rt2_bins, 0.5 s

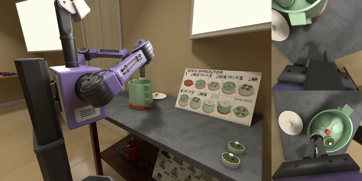R 540 44 231, 0 -1 -100, -88 -48 0, 11. L 509 215 172, 0 0 -100, -89 47 0, 53. Base. Camera -106 -715 396, 58 76 -28, 79 -61 -4

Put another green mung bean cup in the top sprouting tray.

0 128 128 97 128 128 128 255 128 128 128 128 128 128 110 128 128 128
